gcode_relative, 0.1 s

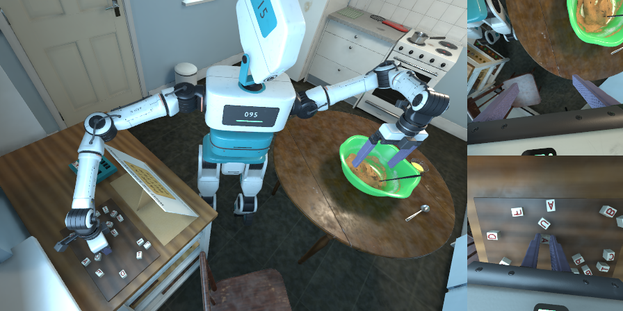R 467 -529 35, -1 1 -100, -81 -59 0, 22. L 337 424 430, 0 0 -100, 0 100 0, 128. Base. Camera 805 -179 1003, -64 14 -75, 7 99 12

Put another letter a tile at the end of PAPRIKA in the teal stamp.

T1 G91 G1 X0.1 Y0.2 Z11.8 A0.0 B0.0 C0.0 S9.8
